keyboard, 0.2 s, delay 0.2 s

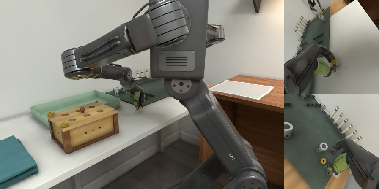R 261 352 1482, 0 100 0, -91 0 42, 35, tips 15 22 124, 24 72 125, 6 72 125, -10 40 66, -21 40 59. L -30 396 1012, 1 100 1, -43 1 -90, 17, tips 16 -32 123, 23 -66 125, 6 -62 125, -10 -43 56, -22 -42 51. Base. Camera 1192, -1 31 95, 100 3 0

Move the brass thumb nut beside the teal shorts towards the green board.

L> x15 index 0 -1 0
